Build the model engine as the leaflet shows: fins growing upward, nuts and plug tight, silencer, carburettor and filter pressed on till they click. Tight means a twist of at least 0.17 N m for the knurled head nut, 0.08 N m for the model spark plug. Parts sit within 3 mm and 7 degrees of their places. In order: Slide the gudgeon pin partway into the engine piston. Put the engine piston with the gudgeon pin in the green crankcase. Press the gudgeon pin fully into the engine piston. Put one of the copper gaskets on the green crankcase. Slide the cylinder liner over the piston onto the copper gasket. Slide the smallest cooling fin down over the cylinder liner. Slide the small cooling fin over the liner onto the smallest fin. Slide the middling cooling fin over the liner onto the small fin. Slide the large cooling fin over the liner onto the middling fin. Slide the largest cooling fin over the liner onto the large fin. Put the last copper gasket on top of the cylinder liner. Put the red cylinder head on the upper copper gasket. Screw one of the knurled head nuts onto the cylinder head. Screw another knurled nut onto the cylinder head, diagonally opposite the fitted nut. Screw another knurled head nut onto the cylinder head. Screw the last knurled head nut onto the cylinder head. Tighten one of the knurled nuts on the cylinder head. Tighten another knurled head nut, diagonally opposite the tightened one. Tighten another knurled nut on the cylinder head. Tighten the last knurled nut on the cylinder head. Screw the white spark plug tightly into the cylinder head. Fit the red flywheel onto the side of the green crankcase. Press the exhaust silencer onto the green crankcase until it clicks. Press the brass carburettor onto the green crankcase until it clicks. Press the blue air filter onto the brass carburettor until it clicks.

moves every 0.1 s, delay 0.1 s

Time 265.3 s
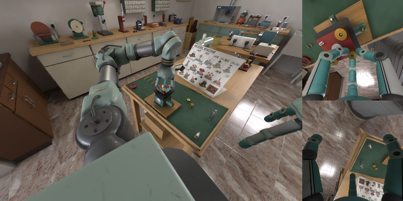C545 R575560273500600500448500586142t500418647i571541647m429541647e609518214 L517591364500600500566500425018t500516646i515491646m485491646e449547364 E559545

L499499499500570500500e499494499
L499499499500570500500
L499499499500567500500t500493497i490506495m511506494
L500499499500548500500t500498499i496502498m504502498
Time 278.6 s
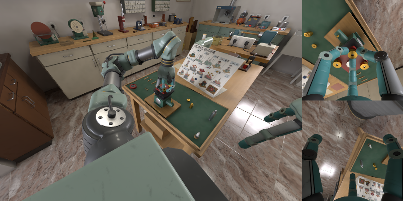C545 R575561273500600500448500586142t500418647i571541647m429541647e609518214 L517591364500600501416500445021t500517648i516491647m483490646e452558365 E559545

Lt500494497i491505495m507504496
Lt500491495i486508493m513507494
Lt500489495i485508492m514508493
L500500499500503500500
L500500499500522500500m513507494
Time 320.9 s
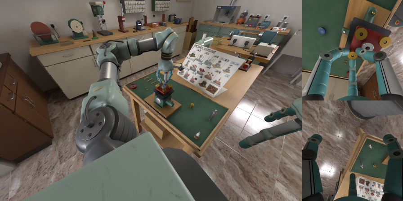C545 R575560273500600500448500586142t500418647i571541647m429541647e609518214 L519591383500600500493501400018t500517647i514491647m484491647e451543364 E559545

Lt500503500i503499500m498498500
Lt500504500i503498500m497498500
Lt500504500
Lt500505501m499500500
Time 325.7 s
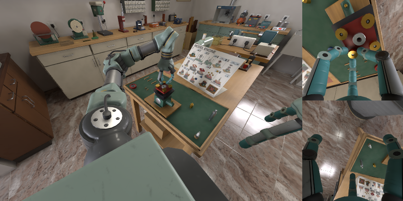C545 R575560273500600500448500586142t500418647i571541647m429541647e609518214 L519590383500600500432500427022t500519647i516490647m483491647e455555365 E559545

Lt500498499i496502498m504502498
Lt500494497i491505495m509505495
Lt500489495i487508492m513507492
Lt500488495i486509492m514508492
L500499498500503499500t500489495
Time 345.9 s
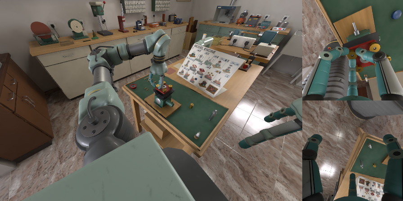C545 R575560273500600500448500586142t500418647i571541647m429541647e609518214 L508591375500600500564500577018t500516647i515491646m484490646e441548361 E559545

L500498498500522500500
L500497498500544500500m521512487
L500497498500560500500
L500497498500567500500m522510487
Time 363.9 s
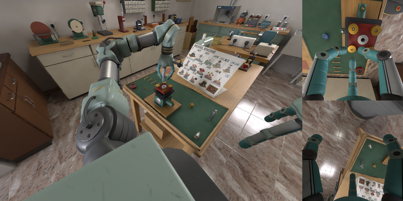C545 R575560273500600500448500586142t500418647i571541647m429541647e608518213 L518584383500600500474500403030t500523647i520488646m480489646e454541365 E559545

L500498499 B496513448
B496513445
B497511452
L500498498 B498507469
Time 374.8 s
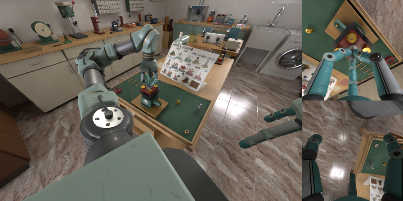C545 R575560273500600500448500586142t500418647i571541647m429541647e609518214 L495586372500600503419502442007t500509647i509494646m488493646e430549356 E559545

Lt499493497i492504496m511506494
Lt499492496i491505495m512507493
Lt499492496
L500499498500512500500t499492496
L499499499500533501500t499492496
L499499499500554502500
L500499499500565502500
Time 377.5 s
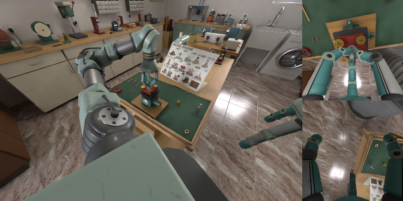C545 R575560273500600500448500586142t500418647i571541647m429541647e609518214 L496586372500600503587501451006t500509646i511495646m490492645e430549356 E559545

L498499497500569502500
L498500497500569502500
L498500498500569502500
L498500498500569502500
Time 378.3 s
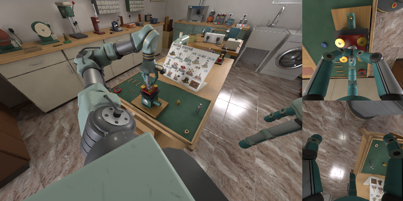C545 R575560273500600500448500586142t500418647i571541647m429541647e609518214 L495586372500600503476503403008t500510646i511493647m488492647e430548356 E559545

Lt500504500i503499500m497498500
Li503498500
L500498499m499499500
Lt500503500i501500500m500501500
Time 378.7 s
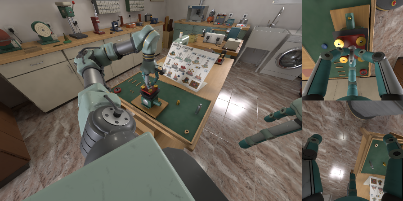C545 R575560273500600500448500586142t500418647i571541647m429541647e609518214 L495586371500600503474503404016t500514646i515492647m486490647e430548356 E559545

L500498499500488499500
L500498499500466499500m500501500
L500499499500445499500i499500500
L500499499500434498500
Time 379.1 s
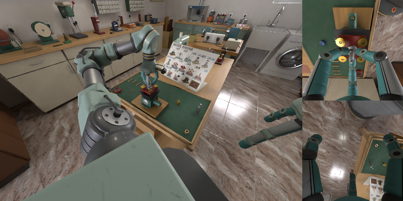C545 R575560273500600500448500586142t500418647i571541647m429541647e609518214 L496586372500600503494503400017t500516646i515492647m486491647e430548356 E559545

L500499498500431498500
L499498498501430498500
L499498498500430498500
L500498499500430498500
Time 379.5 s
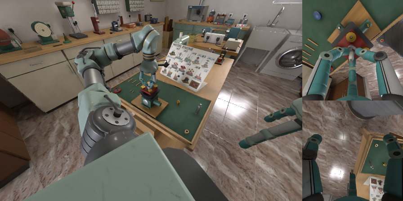C545 R575560273500600500448500586142t500418647i571541647m429541647e609518214 L496586372500600503567502426017t500516646i514492646m486491647e430548356 E559545

L500499499500430498500
L500499499500430499500
L499499499501430499500
L499498499501430498500
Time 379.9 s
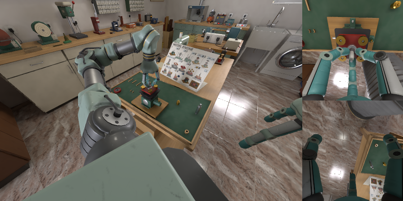C545 R575560273500600500448500586142t500418647i571541647m429541647e609518214 L496586372499600502600500508017t500516646i514492646m486491647e430548357 E559545

L499498499501430498500
L499498499500430498500
L499499499500430498500
L499499499500430498500
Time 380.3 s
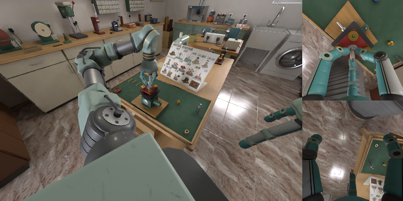C545 R575560273500600500448500586142t500418647i571541647m429541647e609518214 L496586372500600503571498571017t500516646i514492646m486491647e430548356 E559545

L499499498500429498500
L499499498500429498500
L499499498500430498500
L499499498500430499500
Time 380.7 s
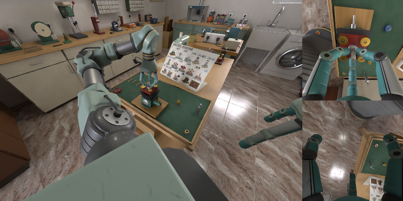C545 R575560273500600500448500586142t500418647i571541647m429541647e609518214 L495586372500600502497498600017t500516646i514492646m486491647e430548356 E559545

L499498498500430499500e504505502
L500498498500430499500
L500498499501430498500
L499499498501430498500
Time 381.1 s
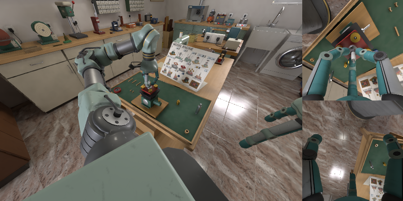C545 R575560273500600500448500586142t500418647i571541647m429541647e609518214 L495586372499600502419498559017t500516646i514492646m486491647e430548356 E559545

L499499498501430498500
L499499498500430498500
L500498498500430498500
L500498498500430498500
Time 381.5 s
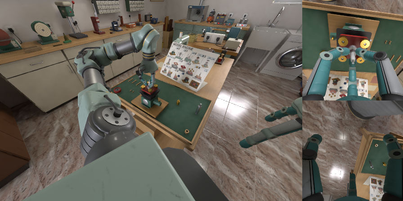C545 R575560273500600500448500586142t500418647i571541647m429541647e609518214 L495586372500600503402500482017t500516646i514492646m486491647e430548356 E559545

L500499498500442498500
L499499499500463499500
L499499499
hold
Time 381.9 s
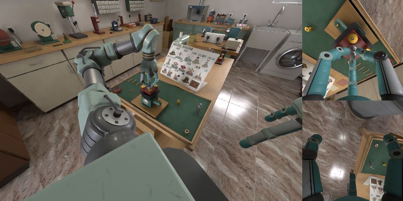C545 R575560273500600500448500586142t500418647i571541647m429541647e609518214 L495586372500600503423501436017t500516646i514492646m486491647e430548356 E559545

hold
hold
L500498499499500500500
L499498499498500499500t500496500i497502500m503502500
Li496502500m504503500
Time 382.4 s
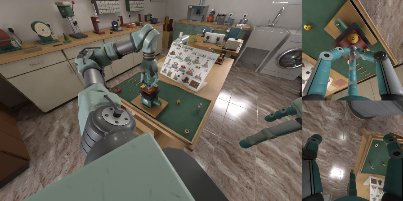C545 R575560273500600500448500586142t500418647i571541647m429541647e609518214 L495586372500600502424501435017t500516646i514492647m486491647e430548356 E559545

Lt500496500i496502500m504503500
L499499499499500500500t500496500i496502500m500501500
Lt500496500i498501500
L500499498t500496500i500500499
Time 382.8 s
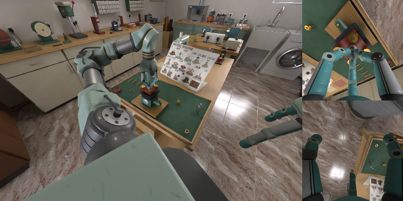C545 R575560273500600500448500586142t500418647i571541647m429541647e609518214 L495586372500600500424500435009t500511647i511494647m488493647e430548356 E559545

Lt500498499i496503498m505503498
Lt500496497i491505495m510506495
Lt500494496i489506495m512507494
Lt500495497i492504496m509505495
L499498498500504500500
L499498499500523500500
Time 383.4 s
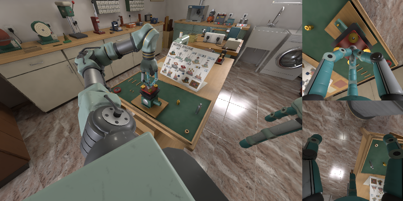C545 R575560273500600500448500586142t500418647i571541647m429541647e609518214 L495586372500600500424500435007t500510646i510495646m488493647e430548356 E559545

L499499499500544500500
L499499499500561500500
L499499499500568500500
L500499499500570500500t500494497i492505495m511504495
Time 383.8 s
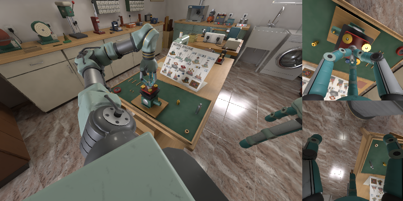C545 R575560273500600500448500586142t500418647i571541647m429541647e609518214 L495586372500600500401500488007t500510646i510494646m488494647e430548356 E559545

L500499499500571500500t500493497i490506495m512504495
L500499499501571499500t500492496i490506494m513505494
L500499498501571499500
L500499498501570500500m512504494
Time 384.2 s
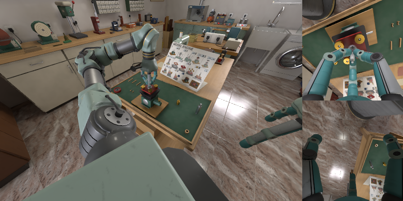C545 R575560273500600500448500586142t500418647i571541647m429541647e609518214 L495586372500600500417500556006t500510646i510495646m489495647e430548356 E559545

L500499498500570500500
L501499498500570500500
L501499498500570500500
L501499497500571500500
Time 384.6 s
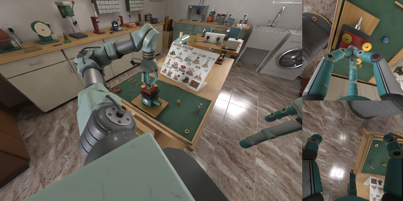C545 R575560273500600500448500586142t500418647i571541647m429541647e609518214 L495586372500600500484500599006t500510646i510495646m489495647e430548356 E559545

L501499497500571500500
L500499497500571500500
L500499497500570500500
L500499496500570500500
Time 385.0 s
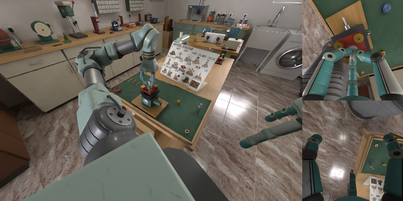C545 R575560273500600500448500586142t500418647i571541647m429541647e609518213 L496586372500600500569500573006t500510646i510495646m489494646e431548356 E559545

L500499496500570500500
L500499496500570500500
L499499496500571500500
L499499496500571500500
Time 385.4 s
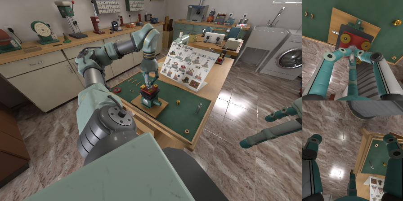C545 R575560273500600500448500586142t500418647i571541647m429541647e609518213 L496586372500600500599500511006t500510646i510495646m489494646e431548356 E559545

L499499496500571500500
L499499497500570500500
L498499497500570500500
L498499497500570500500
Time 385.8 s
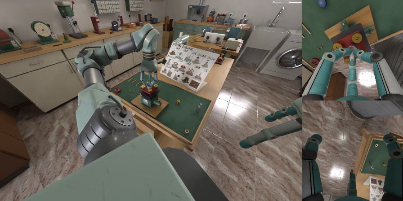C545 R575560273500600500448500586142t500418647i571541647m429541647e609518214 L496586372500600500576500435006t500510646i510495646m489494646e430548356 E559545

L498499497500570500500
L498499498500570500500e502503502
L498499498500567500500t500494497i491505496m509503496
L499499498500548500500t500498499i497502499m503501499
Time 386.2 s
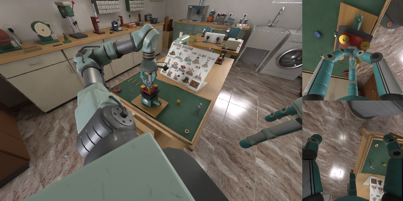C545 R575560273500600500448500586142t500418647i571541647m429541647e609517214 L496586372500600500505500400006t500510646i510494646m489494647e430547356 E559545

L499499498500526500500t500501500i501500500m499500500
Lt500502500i502499500m498499500
Lt500503500i503499500m498498500
Lt500504500i503499500m498498500
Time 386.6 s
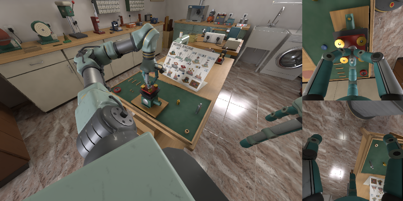C545 R575559273500600500448500586142t500418647i571541647m429541647e609517214 L496585372500600500473500404011t500512646i512493647m487492647e430547356 E559545

hold
Lt500503500
L499499498500496500500i501499499
L499499499500477500500
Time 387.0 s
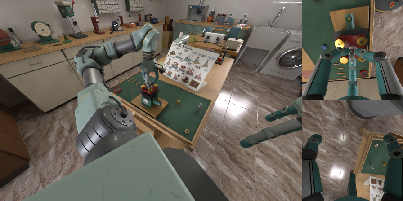C545 R575559273500600500448500586142t500418647i571541647m429541647e609517214 L496585372500600500473500404016t500516646i514492647m485491647e430547356 E559545

L499499499500456500500i500499500
L499498499500439500500t500501500
L500498498500432500500
L500498498500430500500
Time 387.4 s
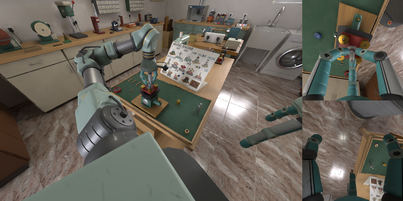C545 R575559273500600500448500586142t500418647i571541647m429541647e609517214 L496585372500600500522500402018t500517646i515491647m485491647e430547356 E559545

L500499498500430500500
L499499499500430500500
L499499499500430500500
L499499499500430500500
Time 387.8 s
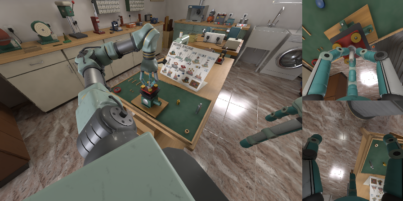C545 R575559273500600500448500586142t500418647i571541647m429541647e609517214 L496585372500600500590500457018t500517646i514491647m485491647e430548356 E559545

L499499499500430500500
L499499499500430500500
L499499499500430500500
L499499499500429500500
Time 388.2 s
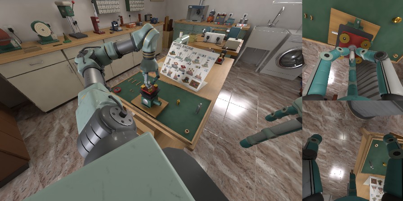C545 R575559273500600500448500586142t500418647i571541647m429541647e609517214 L496586372500600500596500526018t500517646i514491647m485491647e430548356 E559545

L499499498500429500500
L499498498500430501500
L499498498500430501500
L499499499500430500500
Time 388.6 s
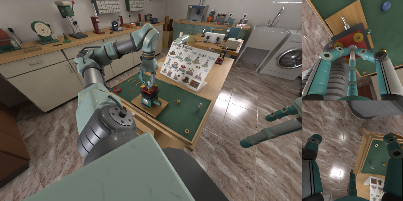C545 R575559273500600500448500586142t500418647i571541647m429541647e609517214 L496585372500600500547500588018t500517646i514491647m485491647e430548356 E559545

L498499499500430500500
L498499498500430500500
L498499498500430500500
L499499498500430500500
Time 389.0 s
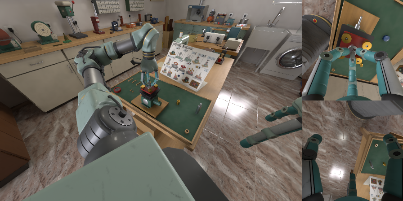C545 R575559273500600500448500586142t500418647i571541647m429541647e609517214 L495585372500600500459500591018t500517646i514491647m485491647e430548356 E559545

L499499498500430500500
L499499498500430500500
L499499498500430500500
L499499498500430500500
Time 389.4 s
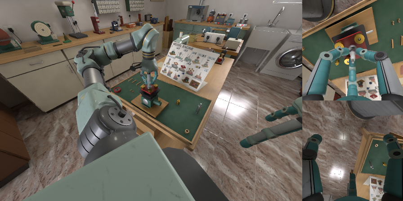C545 R575559273500600500448500586142t500418647i571541647m429541647e609517214 L495586372500600500406500533018t500517646i514491647m485491647e430547356 E559545

L499498498500429500500
L500498498500429500500
L500498498500433500500
L500499498500453500500
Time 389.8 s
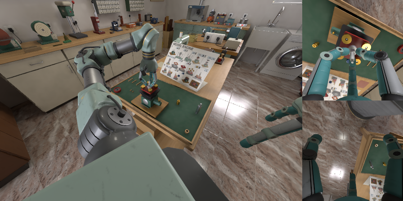C545 R575559273500600500448500586142t500418647i571541647m429541647e609517214 L495585372500600500407500463018t500517646i514491647m485491647e430548356 E559545

L499499498500474500500
hold
hold
hold
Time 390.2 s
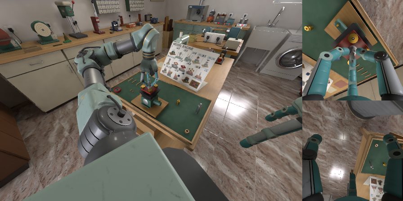C545 R575559273500600500448500586142t500418647i571541647m429541647e609517214 L495585372500600500424500435018t500517646i514491647m485491647e430548356 E559545

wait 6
L498499499t500497501i496502500m504503500
Lt500496501i496503500m505503500
Lt500495500i496503500m505503499
Lt500494500i499501500m501501499
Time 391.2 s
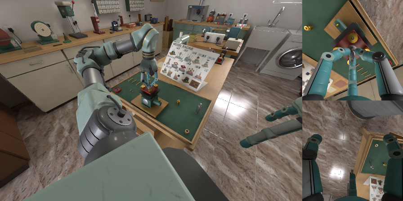C545 R575559273500600500448500586142t500418647i571541647m429541647e609517214 L495585372500600500424500436012t500514647i512493647m488493648e430547356 E559545

Lt500494500
Lt500495500
Lt500498498i494504497m506504497
Lt500495496i490506494m510506495
L500499499500504500500t500494496i489507494m511506495
